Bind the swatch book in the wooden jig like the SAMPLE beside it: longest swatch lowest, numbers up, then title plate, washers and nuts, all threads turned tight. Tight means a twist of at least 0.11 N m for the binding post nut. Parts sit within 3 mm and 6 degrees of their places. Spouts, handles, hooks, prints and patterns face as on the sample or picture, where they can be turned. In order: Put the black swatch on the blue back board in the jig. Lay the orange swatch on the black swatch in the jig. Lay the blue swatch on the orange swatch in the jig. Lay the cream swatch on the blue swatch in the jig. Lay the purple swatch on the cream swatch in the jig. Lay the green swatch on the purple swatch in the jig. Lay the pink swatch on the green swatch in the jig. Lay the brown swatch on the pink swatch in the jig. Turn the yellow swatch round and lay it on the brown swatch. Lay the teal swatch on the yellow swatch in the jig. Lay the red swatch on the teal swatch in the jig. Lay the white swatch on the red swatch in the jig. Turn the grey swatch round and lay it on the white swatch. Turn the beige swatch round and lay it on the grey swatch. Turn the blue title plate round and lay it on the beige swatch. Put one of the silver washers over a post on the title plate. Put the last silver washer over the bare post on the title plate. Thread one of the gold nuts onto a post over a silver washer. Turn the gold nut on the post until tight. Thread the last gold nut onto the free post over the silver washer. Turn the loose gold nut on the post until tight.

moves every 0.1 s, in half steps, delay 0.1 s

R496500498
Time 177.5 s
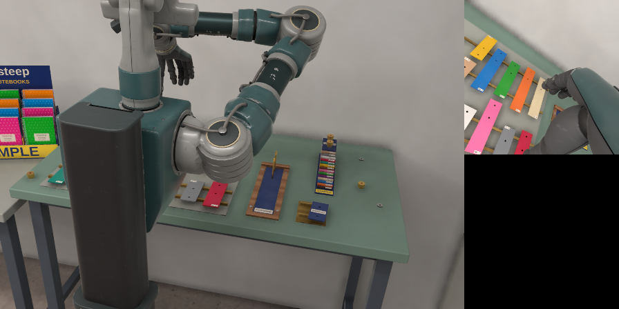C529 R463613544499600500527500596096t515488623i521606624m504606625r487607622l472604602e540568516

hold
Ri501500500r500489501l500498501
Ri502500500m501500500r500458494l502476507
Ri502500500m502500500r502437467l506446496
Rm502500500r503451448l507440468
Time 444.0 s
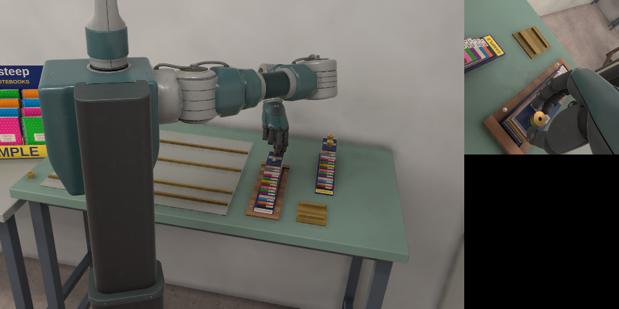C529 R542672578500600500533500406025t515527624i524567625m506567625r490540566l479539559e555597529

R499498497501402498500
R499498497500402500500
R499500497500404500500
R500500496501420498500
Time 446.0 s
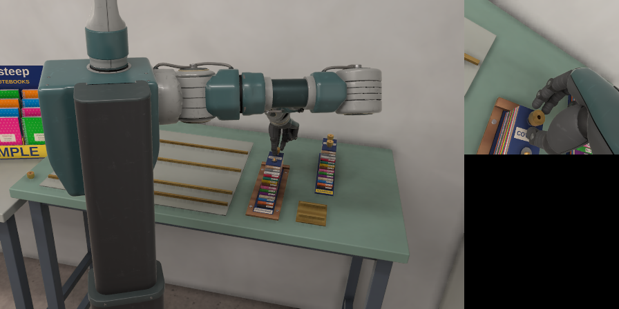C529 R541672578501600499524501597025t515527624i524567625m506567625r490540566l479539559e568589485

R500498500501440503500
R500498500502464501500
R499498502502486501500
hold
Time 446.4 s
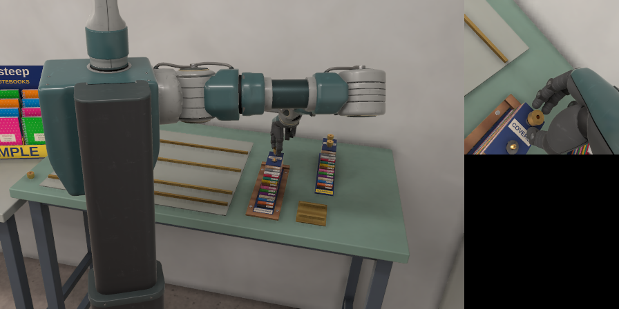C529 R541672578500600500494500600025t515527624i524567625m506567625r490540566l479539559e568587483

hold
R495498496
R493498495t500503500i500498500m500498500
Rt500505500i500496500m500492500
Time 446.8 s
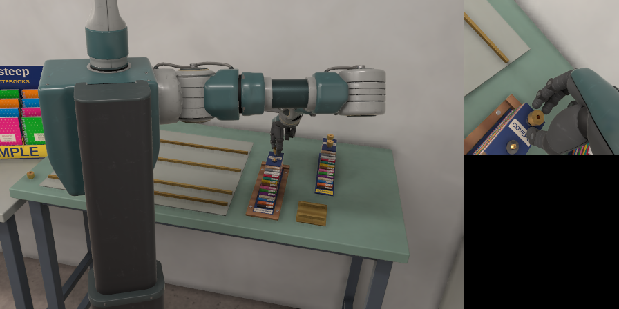C529 R541672578500600500494500600024t515527624i524566625m506567625r490540566l479539559e568587483

Rt500505500i500496500m500491500
Rt500505500i500496500m500496500
Rt500502500i500496500m500501500
Rt500499500i500495500
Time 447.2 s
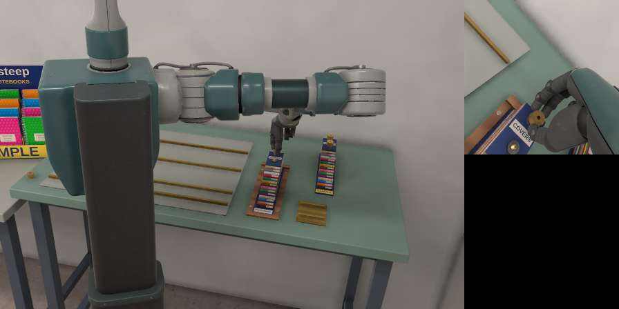C529 R541672578500600500494500600015t515531625i524562625m506561625r490540566l479539559e568587483

Rt500504499i499499500m500497499
Rt501509497i499498498m500495498r500500498l500500498
R499500497500504500500t501508498i499499499m500496499r500500497l501500497e500508500
R499502497500524500500t501508498i499497499e501516498
R497502497500550500500m500496499r500500497l501501497
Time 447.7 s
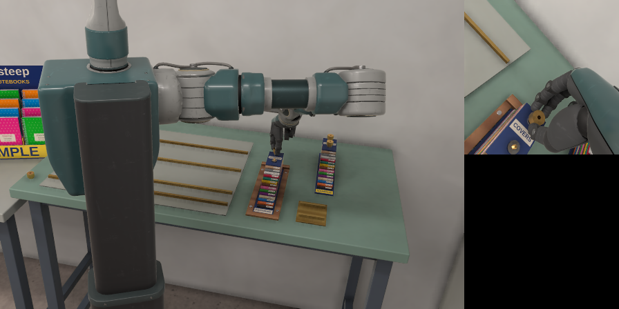C529 R541672578500600500502500600013t515533624i524562625m506561625r490540563l479539557e568589482

R496502498498572499500t500508498i499496499r500500497
R498502499500586500500t500509497i499494498m500494498r500500497l500500498
R498502499501596498500t501511497r500500497l500500498
R498502499498604499500l500500498
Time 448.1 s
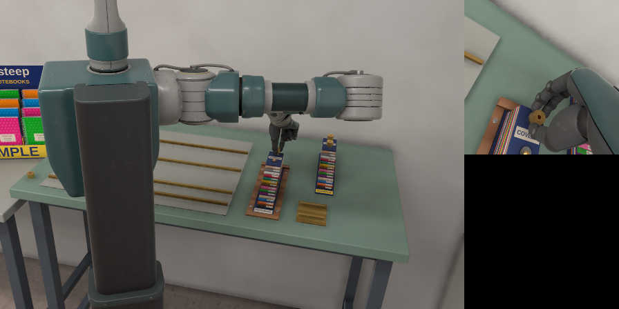C529 R541672578499600500551500586013t515533624i524561625m506560625r490540560l479540554e568592491

R497502501498608499500r500501497l500501498
R498502499498608499500
R498502499498608499500e471508598
R498500499498608499500i499496499r499501499l500501499
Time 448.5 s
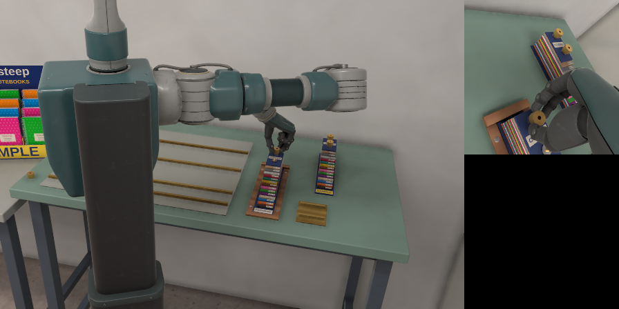C529 R541672578499600501597501524013t515532624i524560625m506560625r491541557l479541552e563595512

R498500499498608499500e468500580
R498502499497608501500
R498500499497608501500r500502499
R497500497497608501500
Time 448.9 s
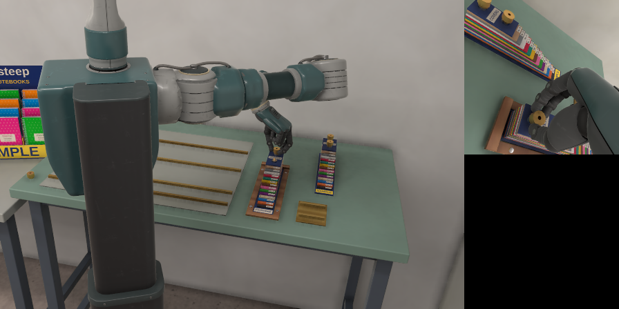C529 R541672578500600501584500446013t514533624i524561625m506560625r490542556l478541551e557595526

R497500497499608502500
R499500497499608502500
R499500497499606502500
R499500497500606500500
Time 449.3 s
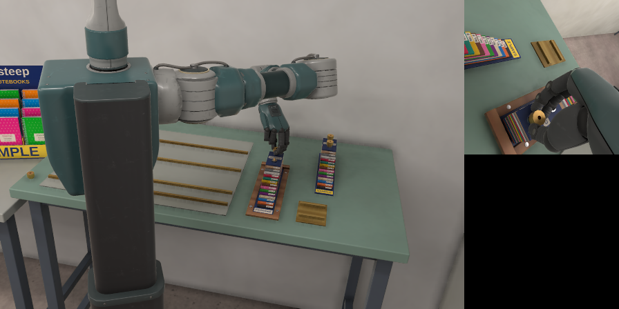C529 R541672578500600500519500402013t515533624i524561625m506560625r490543556l478541551e554597529

R499500497500608500500
R499500497501608503500
R500500496501606503500
R500500496500606500500
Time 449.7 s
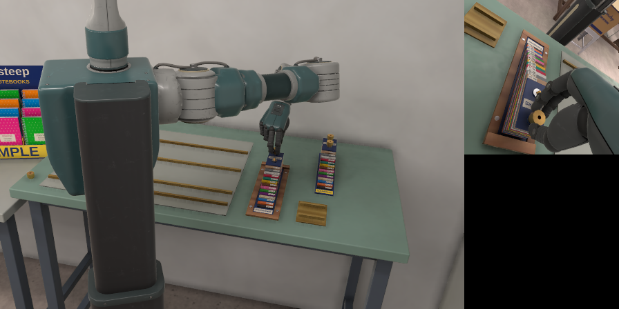C529 R541672578500600500443500418013t515533624i524561625m506560625r490543556l478541551e558598523

R499500497500606500500
R499500497502608501500
R500500496502608501500
R498498495502606501500
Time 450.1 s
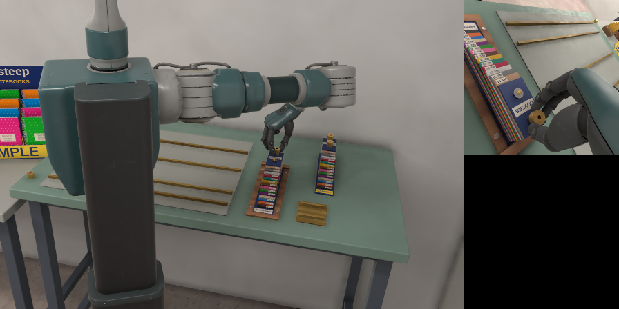C529 R542672578500600500400500495013t515533624i524561625m506560625r490543556l478541551e565594508

R497500497500606500500
R497500497500606500500e517480416
R497498497502594501500
R497500497502574501500t502510497
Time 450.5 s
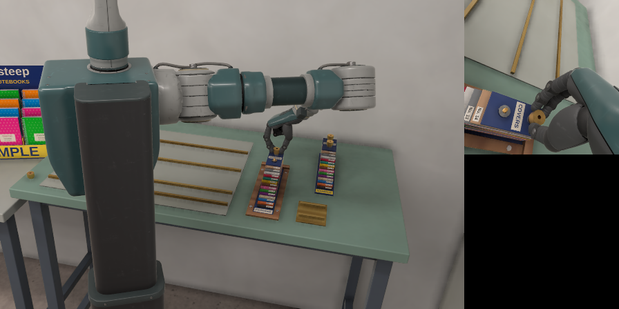C529 R542672578500600499419501559013t515533624i524561625m506560625r490543556l478541551e568589491

R497500497502544501500t501504499i500498500m500497499
Rt500499500i500501500m500501500
R498498499500504500500
Rt500498500i500502500m500502500
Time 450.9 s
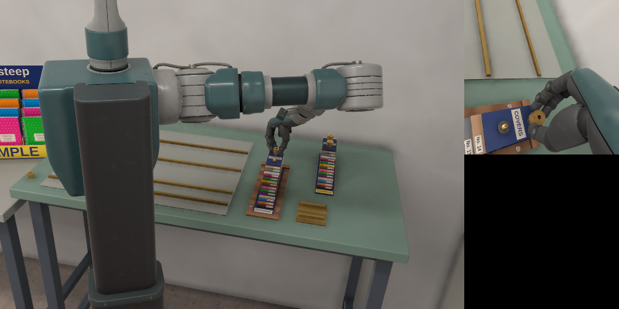C529 R541672578499600500438499579015t515532624i524562625m506561626r490543556l478541551e568586488

Rt500498500i500502500m500502500
Rt500496500i500504500m500504500
R496498498i500504500m500504500r500498504l500500503
Ri500502500r500499503l500499503
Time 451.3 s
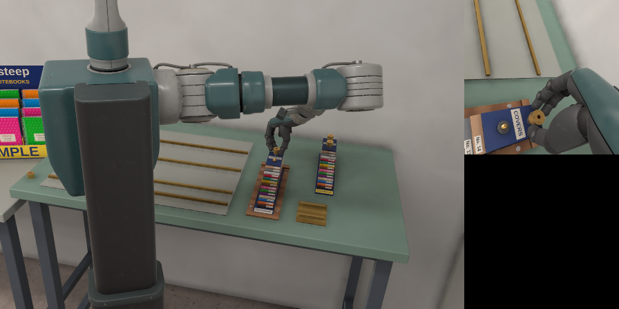C529 R541672578499600500439500579023t515528624i524567625m506566626r490543557l478541552e568586488

Rr500498506l501498506
R496498498500498500500r500499504l500499503
R499498497500482500500r500500504l500500503
R499496497501458498500r500500502l500500502
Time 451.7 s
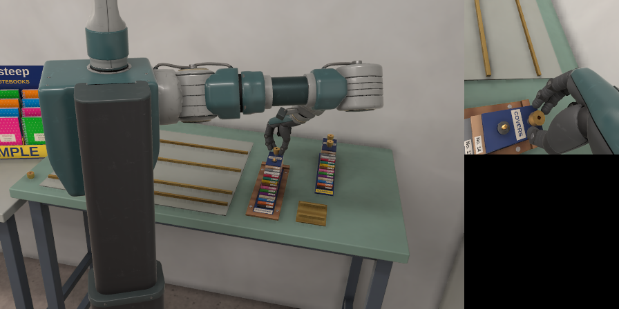C529 R541672578500600500434500575024t515527624i524567625m506567626r490541563l478540557e568587488

R498494499501430498500r500500502
R497496501500408500500r500500502
R497496501500396500500r500500502l501500501
R497496501500392500500r500499501
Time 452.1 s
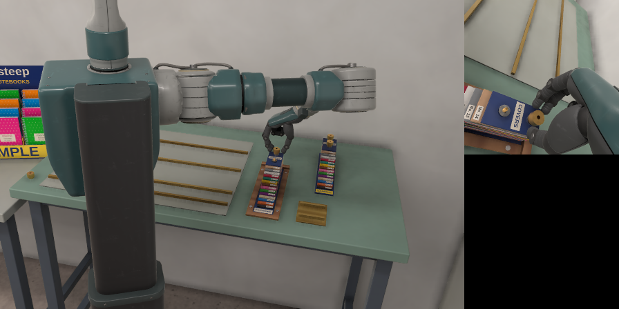C529 R542672578500600500402500522025t515527624i524567625m506567626r490541565l478540559e567592500

R496496498500392500500r500499501
R497498497501394498500l500499501e471518588
R497498497501394498500
R498498499501392498500
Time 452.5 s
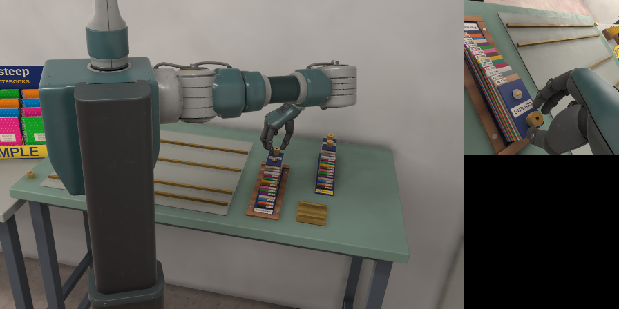C529 R541671578499600501416500445025t515527624i524567625m506567626r490540566l479539560e561596518

R499502497499392497500
R499500497499394497500e472502551
R497498497499394497500
R499498497502392496500
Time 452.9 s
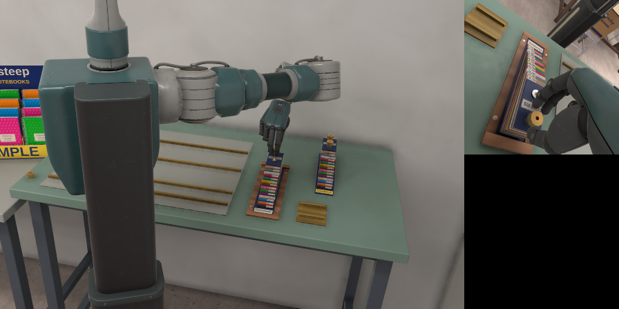C529 R541671578499600500481500402025t515527624i524567625m506567626r490540566l479539560e555597528

R499500497502392496500
R499500497501394498500
R497500497501394498500
R497500497501394498500
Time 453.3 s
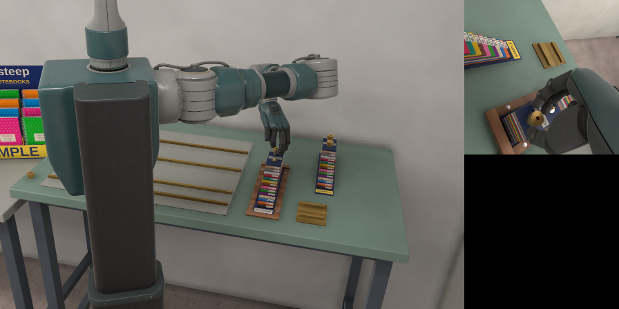C529 R541671578500600500558500419025t515527624i524567625m506567626r490540566l479539560e555596527

R497498497500394500500
R499498497500394500500
R499498497501394498500
R499500497501394498500
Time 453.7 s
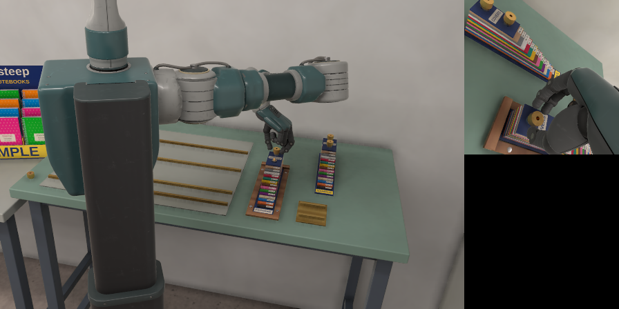C529 R541671578500600500599500486025t515527624i524567625m506567626r490540566l479539560e561595518

R499500497500394500500
R500498496500394500500
R500498496502394501500
R499500497502394501500
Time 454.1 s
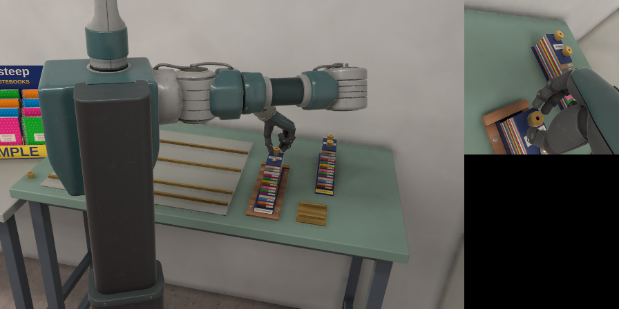C529 R541671578500600499579501562025t515527624i524567625m506567626r490540566l479539560e567593499

R501502498502394501500
R501502498502396501500e506490426
R501500498502410501500
R502500501502428501500
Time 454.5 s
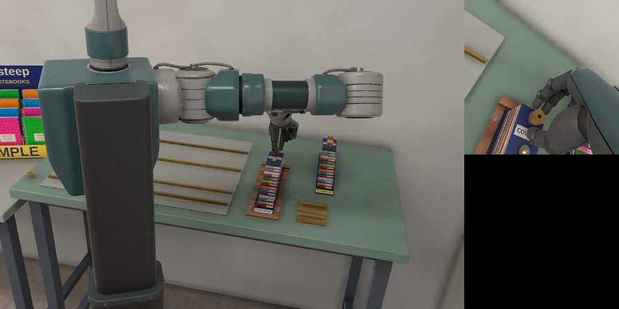C529 R540672577501600499515501599025t515527624i524567625m506567626r490540566l479539560e568589484

R502500501502454501500
hold
hold
R498500499500500500500
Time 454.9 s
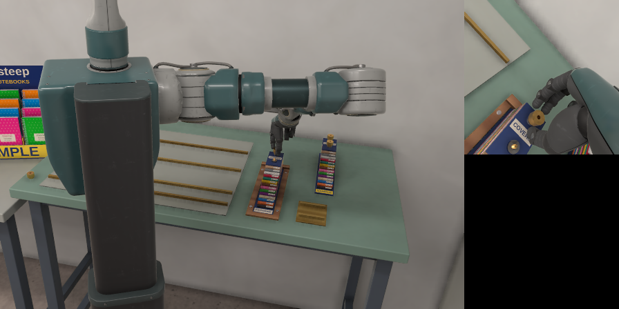C529 R541672578500600500495500600025t515527624i524567625m506567626r490540566l479539560e568587483

hold
Rt500503500i500497500m500496500
Rt500505500i500495500m500494500
Rt500505500i500494500m500494500
Rt500505500i500494500m500494500
Rt500501500i500498500m500498500
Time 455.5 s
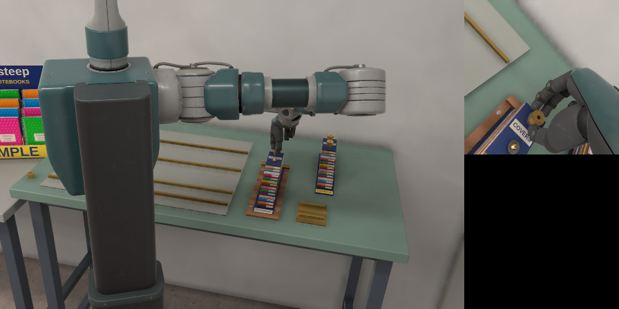C529 R541672578500600500495500600015t515531625i524562626m506561626r490540566l479539560e568587483

R499500497t501505498i499498499m500497498r500500499l500500499
Rt501510497i499496498m500496497r500500497l501500497
Rt501512496i499495498m500495497
R499500497500504500500r500500497l501501497
R497500497500524500500i499494498m499494498r500500497l501501497
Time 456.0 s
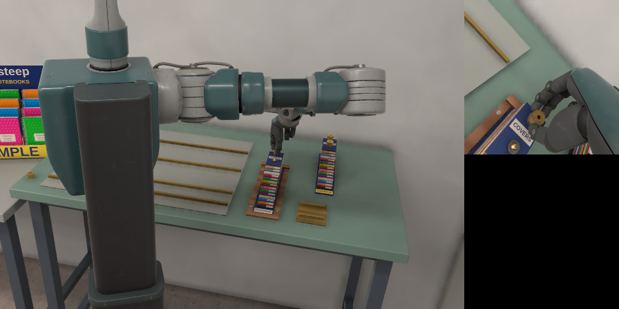C529 R541672578500600500495500600013t515533624i524561625m507560625r490540563l479539557e568587483

R496502498500550500500t501510497r500500497
R496504498500572500500r500500497l500500498
R498502499500586500500
R498502499500596500500r500501497l500500498
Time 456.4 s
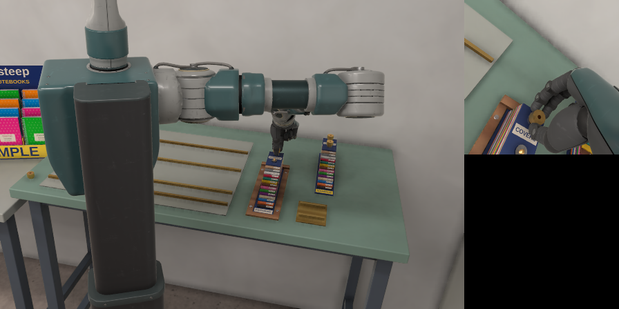C529 R541672578500600500543500590012t515533624i524561625m506560625r490540560l479540554e568590488

R498502499500604500500
R498500499498608499500
R497500501498608499500r499501498l500501499
R497502501498608499500
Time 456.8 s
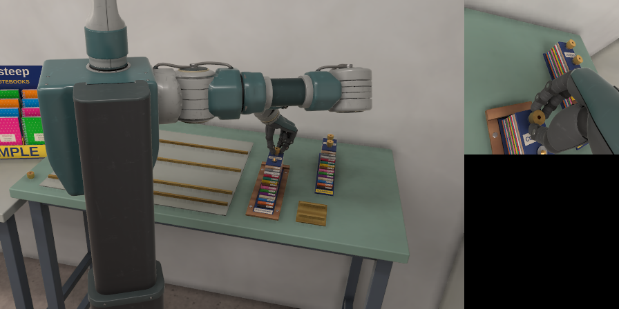C529 R541672578499600501591500542012t514532624i524560625m506559625r490541557l479540552e565594507

R498502499498608499500
R498500499497606501500i499496499r500502499l500501499
R498500499497606501500e470504563
R498500499497608501500
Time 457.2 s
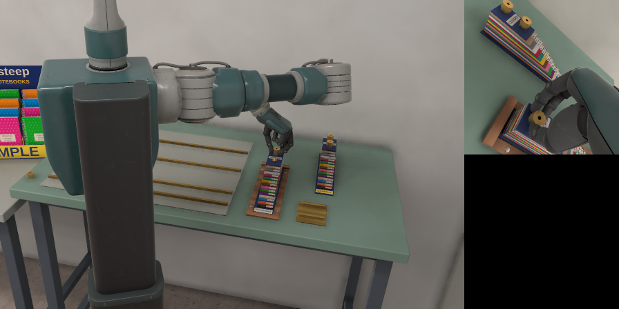C529 R541672578500600500590500455012t514532624i524560625m506559625r490543556l478541551e558596523

R498500499499608502500
R499500497499608502500
R499500497499608502500
R498500499499608502500t503512497
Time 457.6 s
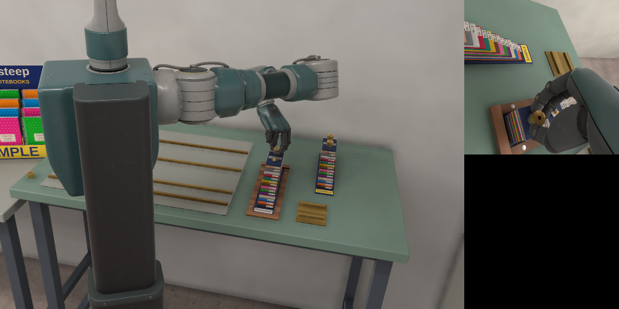C529 R541672578501600500539500408012t514532624i524560625m506560625r490543556l478542551e554598529

R499500497499608502500
R499500497501608503500
R499500497501608503500
R499500497502608501500
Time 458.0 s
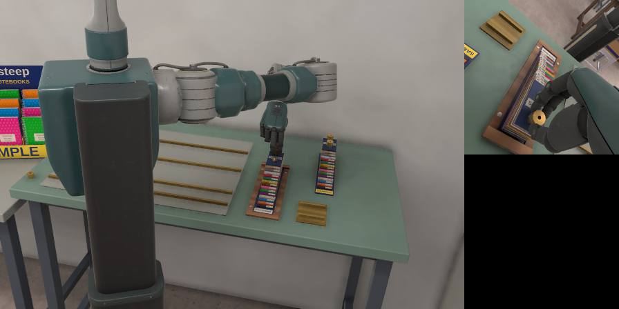C529 R541673578501600500461500408012t514533624i524561625m506560625r490543556l478542551e556599526

R499500497502608501500
R500500496501608503500
R500500496501608503500
R499498497502608501500
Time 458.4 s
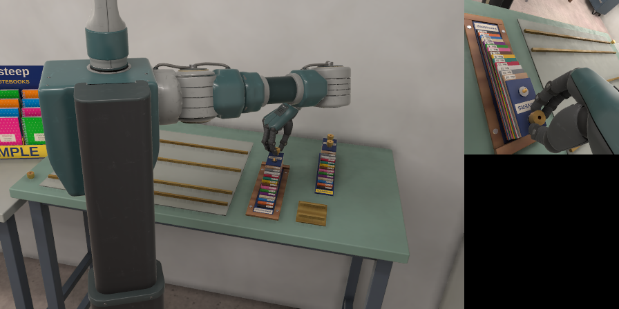C529 R542673578501600499407500464012t514533624i524560625m506560625r490543556l478542551e563596512

R499498497502610501500
R500500496502610501500
R500500496502608501500e516470418
R499498497502594501500
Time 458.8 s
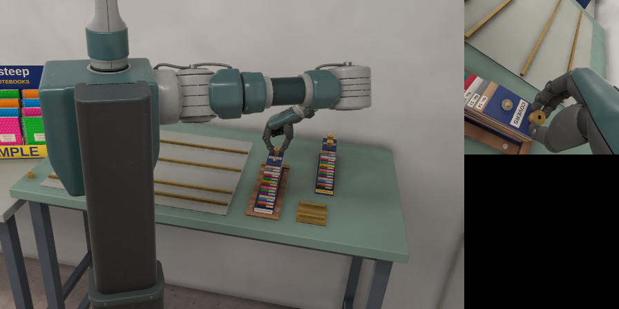C529 R542673578501600499410501543012t514533624i524561625m506560625r490543556l478542551e568589494

R499498497502574501500t502509498
R498498499502546501500t501504499i499497499m500498499
Rt500499500i500501500m500501500
R498498499502504501500
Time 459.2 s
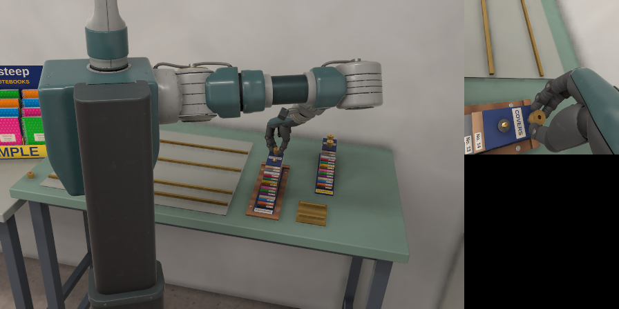C529 R541672578500600499438500578013t514532624i524561625m506561626r490543556l478542551e568585489

Rt500499500i500502500m500502500
Rt500498500i500502500m500502500
Rt500496500i500504500m500504500
hold
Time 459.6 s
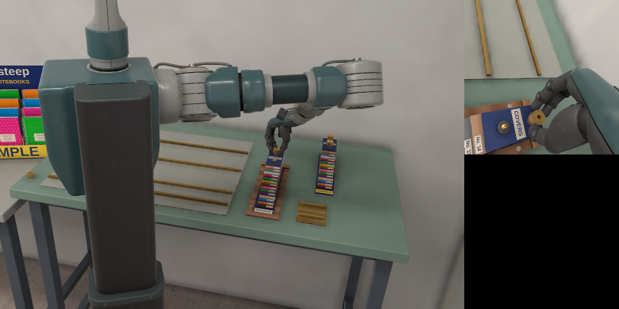C529 R541672578499600500438500579020t514529624i524565625m506564626r490543556l478542551e568585488

Rt501498500m500503500r500498504l500499504
Rt501499500r500499504l500499503
Rr500498507l501498506
R499498497501482498500r500499504l500500503
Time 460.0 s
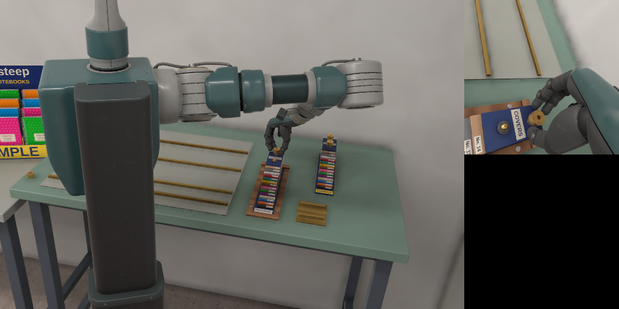C529 R541672578499600500438500579024t515527624i524567625m506567626r490541560l478540555e568585488

R499496497501458498500i499500500m501500500r500500503l500500503
R498494499500432500500r500500502
R497494501500408500500r500500502l500500502
R497496501500396500500r500500502l501500501
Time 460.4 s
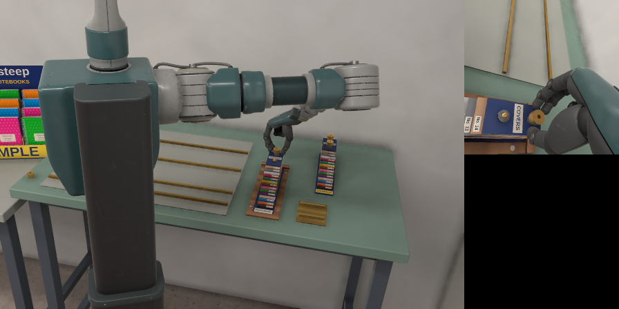C529 R542672578500600500409500541024t515527624i523567625m507567626r490541564l478540558e567590496

R497496501500392500500r500500502
R497496501500392500500r500499501l501499501
R496498498501394498500
R497500497501394498500e467522582
